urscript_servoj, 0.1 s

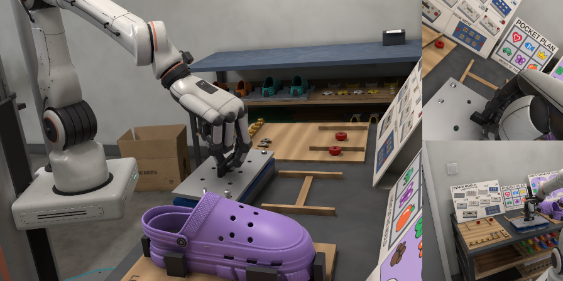R joints 42 -7 123 11 35 -36, 477 -293 877, 2 3 -100, 88 -47 0, 4, tips 21 52 176, 34 77 178, 10 78 178, -14 61 80, -31 59 72. Torso joints 333. Base. Camera 482 -1199 1224, -3 95 -31, 99 0 -11
servoj([0.7326, -0.1208, 2.1382, 0.1914, 0.6078, -0.6320])
rq_move(248)
set_thumb([0.021, 0.052, 0.176])
set_index([0.034, 0.077, 0.178])
set_middle([0.010, 0.078, 0.178])
set_ring([-0.014, 0.061, 0.080])
set_little([-0.031, 0.059, 0.072])
set_torso([0.333])
set_base([0.000, 0.000, 0.0000])

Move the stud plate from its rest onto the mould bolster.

servoj([0.7302, -0.1275, 2.1593, 0.2128, 0.5723, -0.6380])
rq_move(255)
set_thumb([0.026, 0.083, 0.163])
set_index([0.030, 0.061, 0.172])
set_middle([0.008, 0.064, 0.171])
set_ring([-0.014, 0.062, 0.079])
